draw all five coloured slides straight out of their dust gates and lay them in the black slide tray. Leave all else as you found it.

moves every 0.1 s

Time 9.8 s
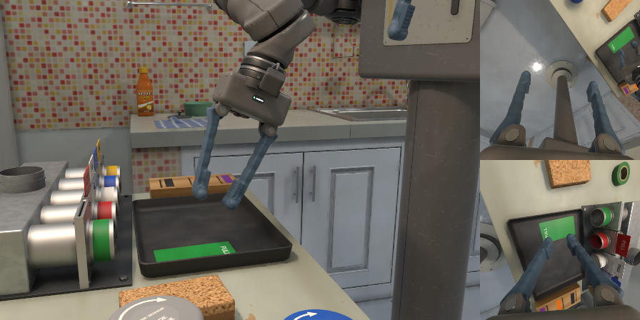C512 R492549397464591480412460474030e487453480 L561496374500600500421500562124e633448335

R436469502507503485500
R435469502507503485500
R435469502507503485500
R436470502508503485500
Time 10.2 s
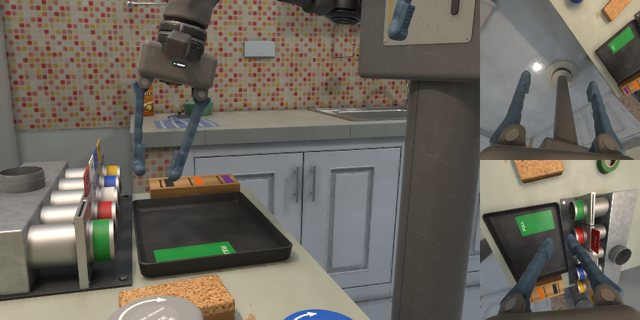C512 R472540398479597489406477475030e484451485 L561496374500600500421500562124e633448335

R439475502507503486500
R443481501507503487500
R453497500506502488500
R464514498505502490500
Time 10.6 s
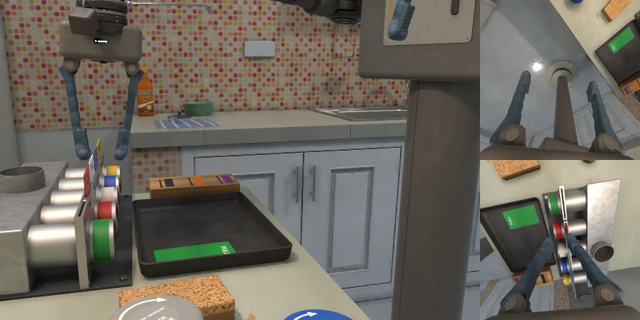C512 R453534398496600498403495477030e488454477 L561496374500600500421500562124e633448336

R478526498503501493500
R488529498
R495523500
R498514500
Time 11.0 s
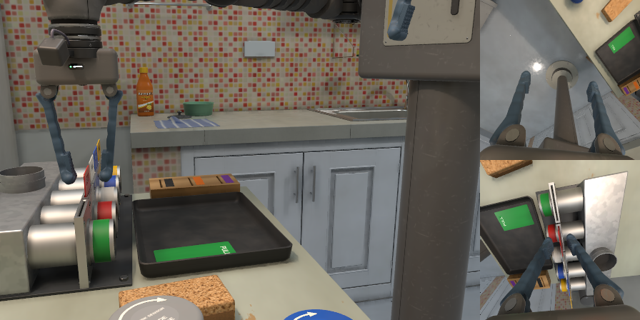C512 R449542398501600500403501477030e494464467 L561496374500600500421500562124e633448336

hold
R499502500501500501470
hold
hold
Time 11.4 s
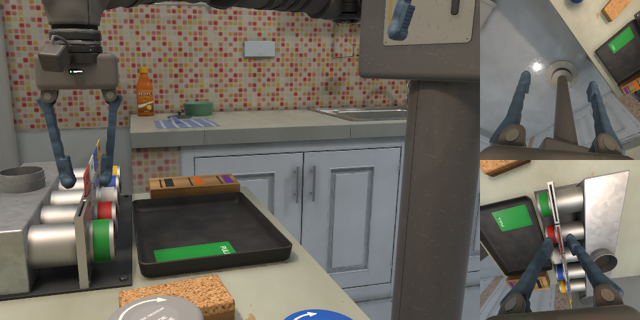C512 R448543398500600500403500477029e494465467 L561496374500600500421500562124e633448336

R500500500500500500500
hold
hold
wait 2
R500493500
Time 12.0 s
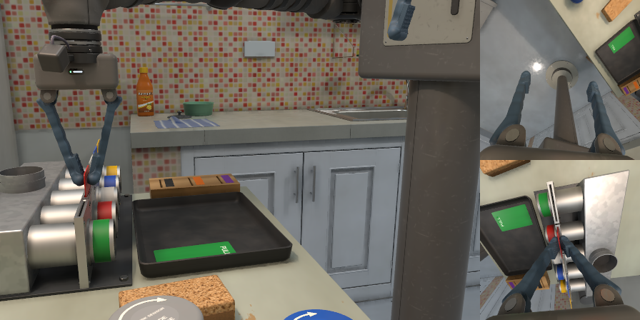C512 R448543398500600500403500477000e494465467 L561496374500600500421500562124e633448336

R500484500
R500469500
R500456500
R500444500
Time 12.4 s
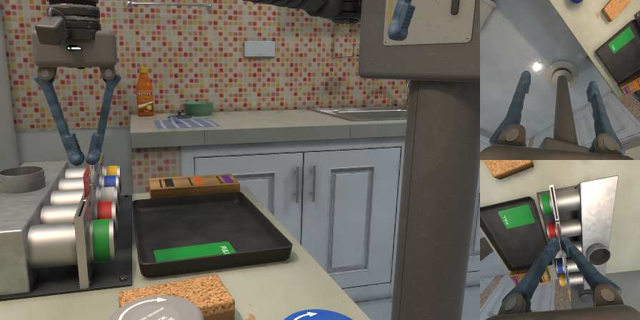C512 R448534398500600500403500477001e494461468 L561496374500600500421500562124e633448336

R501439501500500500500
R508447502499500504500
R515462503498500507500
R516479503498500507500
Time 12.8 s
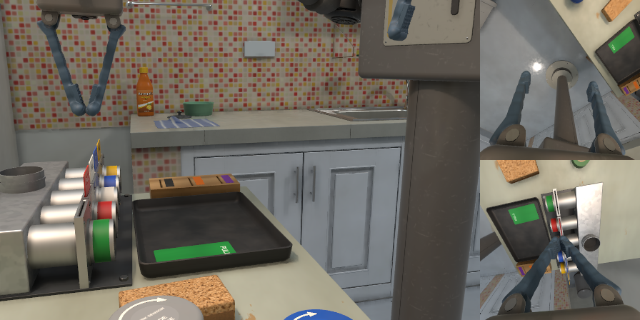C512 R451518398495600499403495477000e492449472 L561496374500600500421500562124e633448336

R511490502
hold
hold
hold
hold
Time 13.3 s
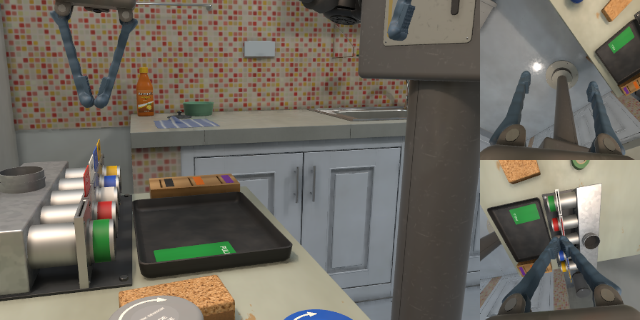C512 R453517399493600498403492477000e490445477 L561496374500600500421500562124e633448335

R498509500500500499530
R497518499501500498500
R495529499501500497500
R493536498501500497500
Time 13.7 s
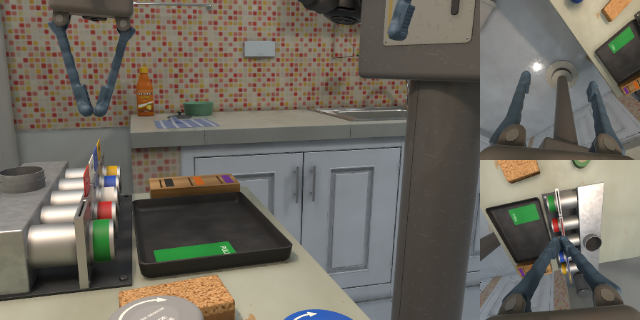C512 R452521398494600499403494477006e490448475 L561496374500600500421500562124e633448336

R492540499501500496500
R492542499501500496500
R493540499
R494538499501500497500
